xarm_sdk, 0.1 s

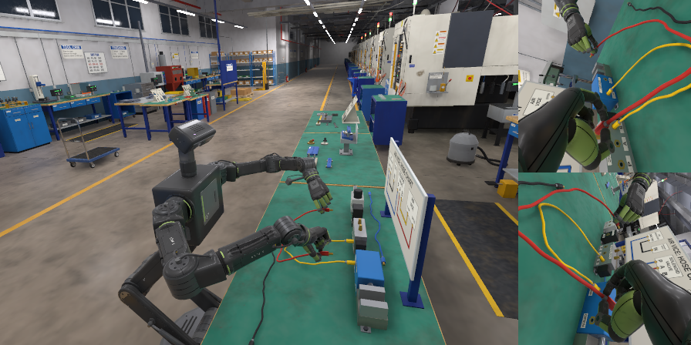R 564 -180 131, 50 9 -86, 10 98 15, 2, tips 17 34 106, 18 58 108, 6 45 63, -10 43 56, -22 42 50. L 562 110 136, 50 -9 -86, -10 98 -16, 2, tips 17 -34 106, 23 -57 107, 7 -45 63, -10 -43 56, -22 -42 51. Base. Camera 592 -1008 743, -25 90 -36, 97 25 -5
right.set_servo_cartesian([564.1, -180.2, 130.8, 169.8, 28.9, 169.5])
right.set_gripper_position(17)
right.move_thumb(17.4, 34.3, 106.3)
right.move_index(18.4, 57.7, 107.8)
right.move_middle(6.2, 44.8, 62.6)
right.move_ring(-10.4, 42.8, 55.9)
right.move_little(-22.1, 41.9, 50.4)
left.set_servo_cartesian([562.0, 110.0, 135.6, -169.7, 29.2, -169.2])
left.set_gripper_position(21)
left.move_thumb(17.2, -34.1, 105.6)
left.move_index(22.8, -57.5, 107.4)
left.move_middle(6.6, -45.4, 62.9)
left.move_ring(-10.2, -42.7, 55.9)
left.move_little(-22.0, -42.0, 50.5)
base.move(0.0, 0.0, 0.0)

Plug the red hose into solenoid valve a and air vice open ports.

right.set_servo_cartesian([572.7, -172.9, 114.7, 168.6, 29.1, 174.9])
right.set_gripper_position(0)
right.move_thumb(18.4, 46.1, 101.0)
right.move_index(21.4, 44.8, 99.4)
right.move_ring(-10.6, 43.0, 55.8)
right.move_little(-21.8, 41.9, 50.2)
left.set_servo_cartesian([569.9, 97.1, 118.6, -168.5, 29.5, -174.1])
left.set_gripper_position(0)
left.move_thumb(18.8, -45.3, 100.3)
left.move_index(20.8, -45.1, 99.3)
left.move_ring(-10.6, -42.1, 55.8)
left.move_little(-21.6, -42.0, 50.4)
